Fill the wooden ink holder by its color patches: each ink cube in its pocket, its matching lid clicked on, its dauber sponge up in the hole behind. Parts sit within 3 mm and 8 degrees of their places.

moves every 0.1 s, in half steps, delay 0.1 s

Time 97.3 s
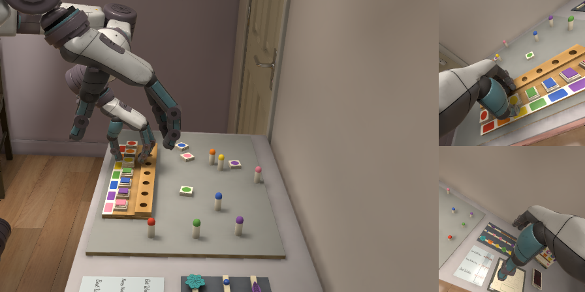C526 R465582424501600500600499506119t521486652i530630654m506630655e340572384 L448664559501600498400501492042t521474653i533411655m509411655e421597673

L576482453500510500500e525480462
L586494445500510500500e527492455
L586508445500510500500e526502451
L588518444500510498500e526504449
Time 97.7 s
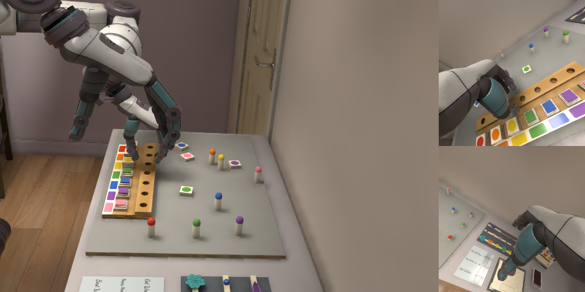C526 R465582424500600500600500506119t521486652i530630654m506630655e340571384 L462659550500600498400500498041t521473653i534412654m509412654e426593666

L587526447498510498500e522512450
L583530448498510498500e520518451
L577530451498510498500e518518451
L560524463502508500500e516512458
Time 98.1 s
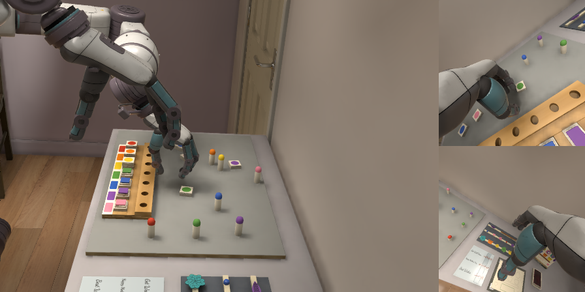C526 R465582424500600500600500506119t521486652i530630654m506630655e340571384 L480664538500600498400500506041t521473653i534412654m509412654e431595654

L540514475504506499500e511506467
L518508488e506502482
hold
hold
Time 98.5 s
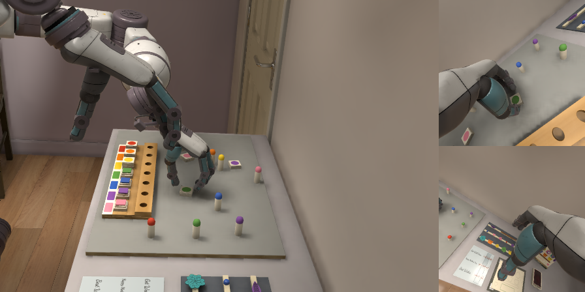C526 R465582424500600500600500506119t521486652i530630654m506630655e340571384 L489667532499600500401499510041t521473653i534412654m509412654e434596646

hold
L500514500
L500524500
L498526500
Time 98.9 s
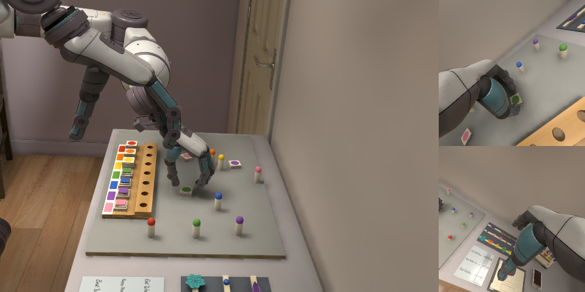C526 R465582424501600500600499506119t521486652i530630654m506630655e340572384 L489668532500600500401500510041t521473653i534412654m509412654e433597647

L500518500
L500510500
hold
hold
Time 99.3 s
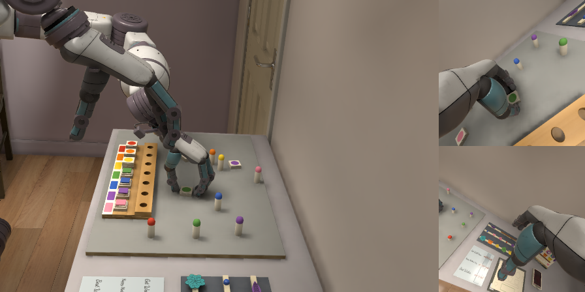C526 R465582424501600500600499506119t521486652i530630654m506630655e340572384 L489672532500600500401500510041t521473653i534412654m509412654e433599646

Lt500499500i500501500m500501500
Lt500495500i500505500m500505500
Lt500492500i500508500m500508500
Lt500489500i500510500m500510500
L500504500t500497500i500501500m500501500
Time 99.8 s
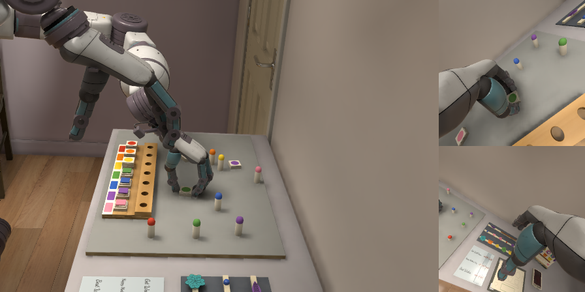C526 R465582424501600500600499506119t521486652i530630654m506630655e340572384 L489672532499600500401499510032t521469654i534418655m509418654e433599647

Lt501493498i500500499m500500499
Lt501490497i499502499m500502498
hold
L500502500t501490498i499505499m500505499
L487492505500498498500
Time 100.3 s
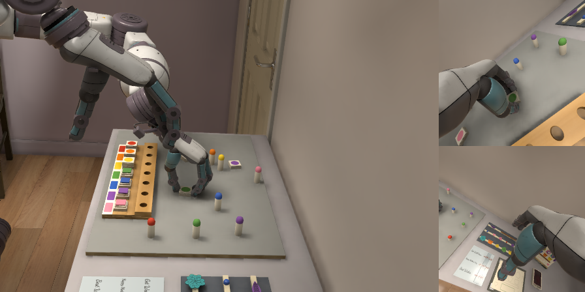C526 R465582424501600500600499506119t521486652i530630654m506630655e340572384 L489672532499600500401499510029t521467653i533418654m509418654e433599647

L470480511500496500500i500505499e497488513
L447464520500494500500e493476526
L427454524500492500500e491476533
L418452528500492500500e489480533
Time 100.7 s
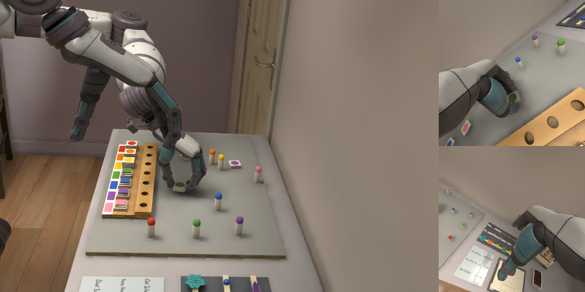C526 R465582424500600500600500506119t521486652i530630654m506630655e340572384 L483668534500600500400500508029t521467653i534418654m509418654e432597650

L416458526500492502500e490476531
L416472528502492502500
L416490526502490502500
L418508526500490502500e491510516
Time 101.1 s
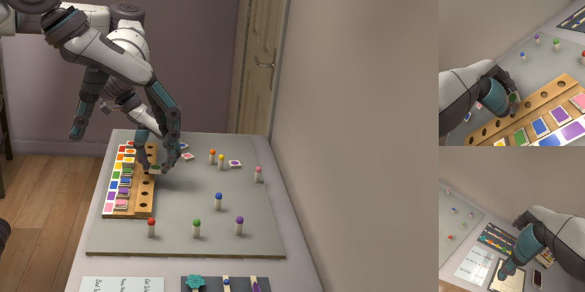C526 R465582424501600500600499506119t521486652i530630654m506630655e340572384 L465660540500600499400501502029t521467653i534418654m509418654e430593657

L423520525500492502500e492514512
L441522521
L462518514502496502500
L485508505
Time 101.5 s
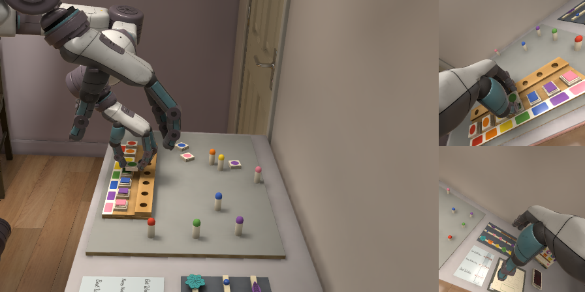C526 R465582424501600500600499506119t521486652i530630654m506630655e340572384 L450663546500600499400500496029t521467653i534418654m509418654e428596660

L496502499
hold
L500500500500500502500
hold
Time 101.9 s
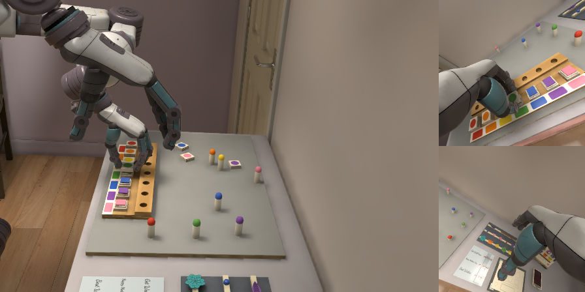C526 R465582424500600500600500506119t521486652i530630654m506630655e340572384 L448664546500600500400500495029t521467653i534418654m509418654e428597660

hold
L503502503490500508500
L504506507481500516500
L502508510
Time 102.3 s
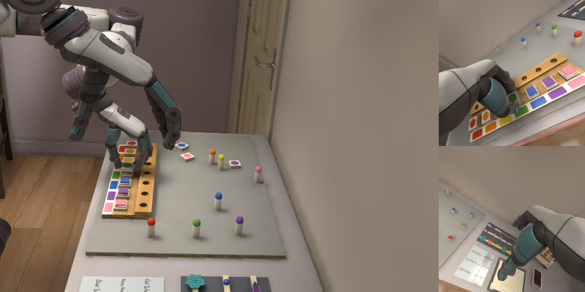C526 R465582424501600500600499506119t521486652i530630654m506630655e340572384 L448664546497600498400497495029t521467653i534418654m509418654e427598662

L501508504493500504500
L499506496
L496506493502500500500
L492506493512500491500e518488470
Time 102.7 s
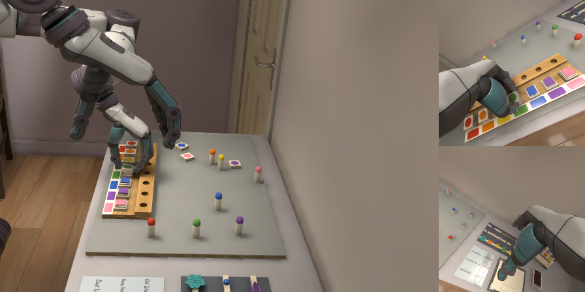C526 R465582424501600500600499506119t521486652i530630654m506630655e340572384 L448665547492599490400492495029t521467653i534418654m509418655e424600667

L492506493519500482500
L497506495515500485500
L500508498
hold
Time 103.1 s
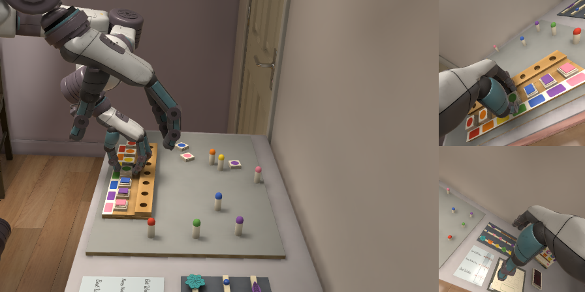C526 R465582424500600500600500506119t521486652i530630654m506630655e340571384 L447666546501600500400501495029t521467653i534418654m509418654e428599660

hold
hold
hold
L500510500t501486497i499507498m499507497
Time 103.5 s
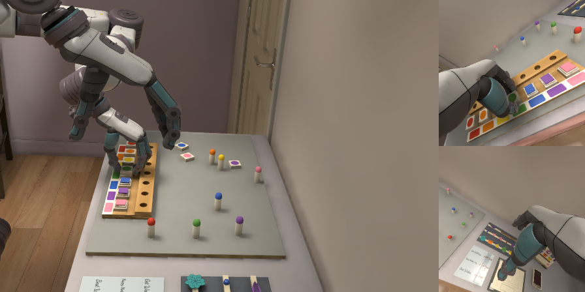C526 R465582424501600500600499506119t521486652i530630654m506630655e340572384 L447666546501600501400501495029t522467653i534419654m509418654e428599659

L500516502t503471491i498514496m499514494
L500524502t506455481i497522492m498521490
L500528502t506452479i497523492m498522490
L500526502
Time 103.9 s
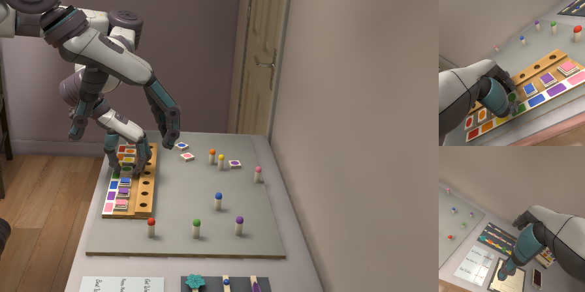C526 R465582424501600500600499506119t521486652i530630654m506630655e340572384 L447668546502600500400502495026t521466653i533420654m508420653e428600659

L500526502t506453479m500521491
hold
hold
L500512502t504463486i498517494m499517494
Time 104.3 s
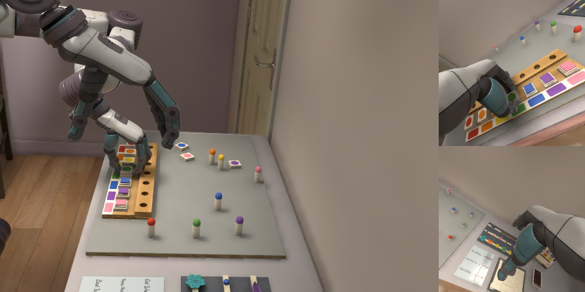C526 R464582424501600500600499506119t521486652i530630654m506630655e340572384 L447668546502600500400502495026t521466653i534420654m510419653e428600659

L500502502t501487497i499506499m499506499e502492498
L502502500t499500500i499500500m499500500
L500502500t500501500
Li500499499m500499499
